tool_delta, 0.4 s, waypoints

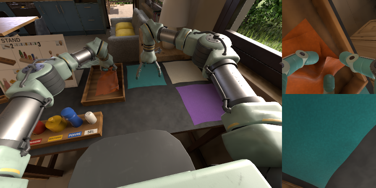R 41 403 544, 0 100 0, 17 0 -99, 142, tips 0 -82 147, 71 41 146, -71 41 146. L -227 430 640, -7 84 54, -15 -54 83, 36, tips 0 26 147, 23 -13 147, -23 -13 146. Base. Head -10 48. Camera 472, 0 75 66, 100 0 0

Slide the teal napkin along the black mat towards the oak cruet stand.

R500500500t500500499i500500500m500500500 L524469389522500500501t500500500i500500500m500500500 B500500500 E500500
